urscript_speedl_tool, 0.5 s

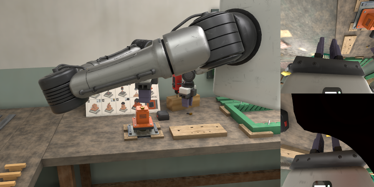R 249 506 1285, 0 100 0, 68 0 73, 25. L 10 305 842, 0 100 0, 16 0 99, 20. Base. Camera 564, -1 32 95, 100 2 0

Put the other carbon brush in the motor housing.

speedl(in_tool([0.002, 0.000, 0.040, 0.00, 0.00, 0.00]), a=5) # right
rq_move(188) # right
speedl(in_tool([0.000, 0.000, 0.000, 0.00, 0.00, 0.00]), a=5) # left
rq_move(202) # left
set_base([0.000, 0.000, 0.000])
